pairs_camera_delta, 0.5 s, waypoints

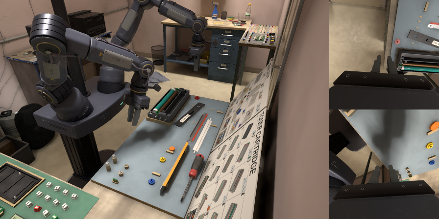R -131 45 883, -23 91 36, 64 42 -65, 26. L 175 -227 1187, 2 84 55, -41 50 -76, 18. Base. Camera 636, -2 -83 -55

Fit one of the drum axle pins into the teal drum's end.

R: position x=-58 y=+93 z=-97 rotation rx=-11.1 ry=+4.7 rz=+27.0 | L: position x=+0 y=+0 z=+0 | base forward=+0 left=+0 turn_left=+0.0
